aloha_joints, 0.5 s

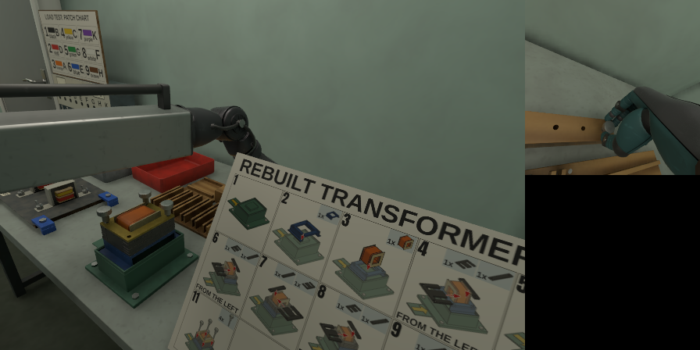R joints 13 89 314 -13 -53 22, 929 -217 66, 0 -1 -100, 87 -50 1, 17, tips 15 30 122, 24 62 123, 6 62 123, -8 31 78, -18 32 70. Torso joints 633. Base. Camera 410 -506 402, 79 45 -42, 53 -84 8
[0.221, 1.549, 0.314, -0.231, -0.933, 0.383, 0.18, 0.015, 0.030, 0.122, 0.024, 0.062, 0.123, 0.006, 0.062, 0.123, -0.008, 0.031, 0.078, -0.018, 0.032, 0.070, 0.633, 0.000, 0.000, 0.000]

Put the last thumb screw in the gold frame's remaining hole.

[0.221, 1.554, 0.314, -0.230, -0.938, 0.382, 0.00, 0.016, 0.043, 0.118, 0.023, 0.056, 0.122, 0.006, 0.051, 0.120, -0.008, 0.030, 0.073, -0.016, 0.031, 0.064, 0.633, 0.000, 0.000, 0.000]
